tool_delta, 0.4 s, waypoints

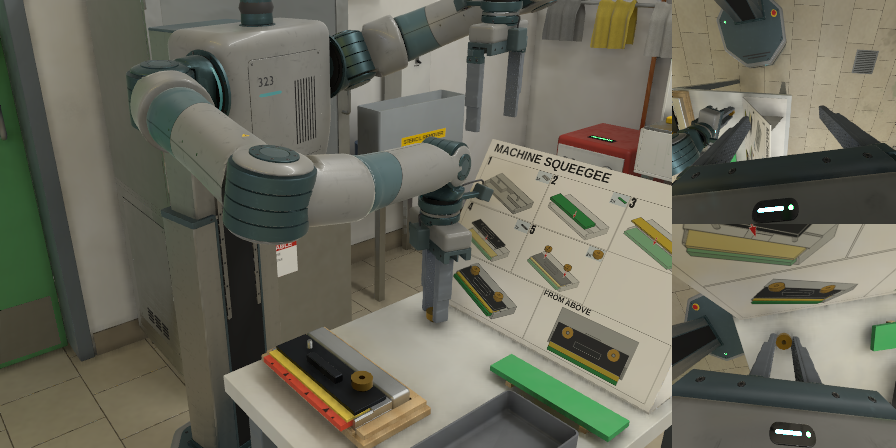R 156 558 931, 0 100 0, 32 0 -95, 29. L 280 284 1146, 0 100 0, 66 0 75, 128. Base. Camera 579, -1 39 92, 100 2 0

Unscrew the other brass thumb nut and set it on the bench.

R500500494500500499515 L500500500500500500500 B500500500
